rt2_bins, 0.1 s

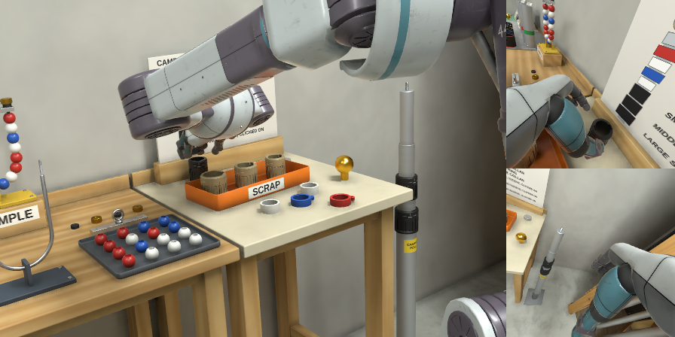R 540 -364 1166, 0 0 -100, 100 0 0, 119, tips 21 -14 152, 30 130 154, 6 130 155. L 881 392 919, 70 7 -71, 11 -99 1, 46, tips 22 -13 153, 21 -103 155, 9 -55 93. Camera -815 522 1367, 95 -15 -29, -18 -98 -7

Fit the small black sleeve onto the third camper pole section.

0 128 128 128 128 128 128 0 128 128 128 128 128 128 128 128 128 134 129 121 128 128 128 158 128 127 128 128 128 128 128 128 128
